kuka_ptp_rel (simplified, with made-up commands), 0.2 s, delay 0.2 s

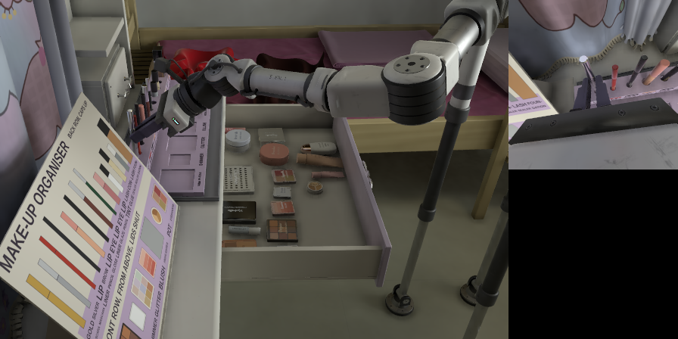R joints -49 80 102 97 150 44 115, 929 -31 246, 80 -13 -58, -17 -99 0, 11. Torso joints 665. Base. Camera 884 899 804, -17 -80 -58, -98 20 2

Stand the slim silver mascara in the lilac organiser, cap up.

GRIP(8.0)
